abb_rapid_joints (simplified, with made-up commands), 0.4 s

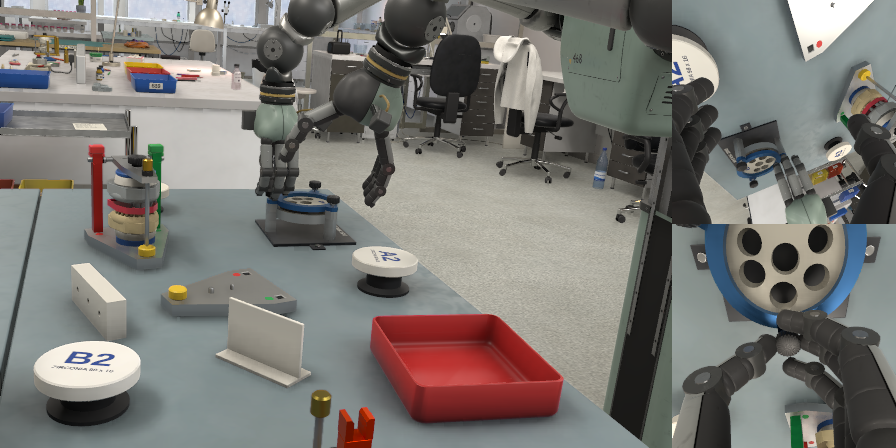R joints 106 -5 -137 57 -54 38 55, 662 -35 943, 0 0 -100, -22 97 0, 15, tips 0 -14 144, 23 4 142, 0 19 147, -23 5 142. L joints 89 55 -80 107 -75 -6 -41, 599 230 1034, 35 -22 -91, 93 1 36, 109, tips 0 64 145, 23 -63 146, 0 -63 146, -23 -63 146. Torso joints 760. Base. Camera 737 1217 1241, -14 -95 -27, -99 13 8
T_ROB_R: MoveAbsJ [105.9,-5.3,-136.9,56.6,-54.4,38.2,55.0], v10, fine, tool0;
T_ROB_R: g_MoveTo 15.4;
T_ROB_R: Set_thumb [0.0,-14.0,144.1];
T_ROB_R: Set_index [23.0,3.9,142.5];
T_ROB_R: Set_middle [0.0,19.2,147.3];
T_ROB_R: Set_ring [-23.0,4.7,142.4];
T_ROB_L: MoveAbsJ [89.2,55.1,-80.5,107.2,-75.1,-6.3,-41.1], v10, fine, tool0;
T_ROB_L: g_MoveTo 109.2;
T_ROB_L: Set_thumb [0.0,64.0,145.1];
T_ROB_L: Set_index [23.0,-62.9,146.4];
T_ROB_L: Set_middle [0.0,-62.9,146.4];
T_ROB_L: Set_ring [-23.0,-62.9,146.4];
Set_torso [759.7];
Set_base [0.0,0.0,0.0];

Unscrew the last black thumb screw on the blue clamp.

T_ROB_R: MoveAbsJ [105.8,-5.3,-136.1,56.7,-55.3,37.7,2.4], v10, fine, tool0;
T_ROB_R: g_MoveTo 0.5;
T_ROB_R: Set_thumb [0.0,-2.6,139.4];
T_ROB_R: Set_index [23.0,5.9,143.5];
T_ROB_R: Set_middle [0.0,4.7,143.3];
T_ROB_R: Set_ring [-23.0,7.0,143.8];
T_ROB_L: MoveAbsJ [89.1,55.3,-80.5,107.5,-75.0,-6.5,-41.0], v10, fine, tool0;
T_ROB_L: g_MoveTo 109.0;
T_ROB_L: Set_thumb [0.0,64.5,144.7];
T_ROB_L: Set_index [23.0,-62.5,146.2];
T_ROB_L: Set_middle [0.0,-62.5,146.2];
T_ROB_L: Set_ring [-23.0,-62.5,146.2];
Set_torso [761.0];
Set_base [0.1,0.0,0.0];
